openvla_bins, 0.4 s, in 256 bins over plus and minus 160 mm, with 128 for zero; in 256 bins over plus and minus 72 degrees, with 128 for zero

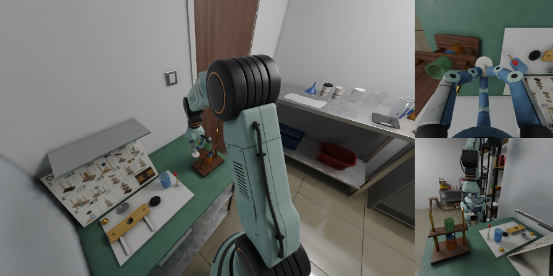R -62 55 737, -2 76 65, -95 18 -24, 9, tips 0 -12 146, 12 7 146, -11 6 146. Base. Camera 781, 0 -77 -64

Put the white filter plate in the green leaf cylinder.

198 111 131 128 132 131 0 128 128 128 128 128 128 128 128 128 128 128 128
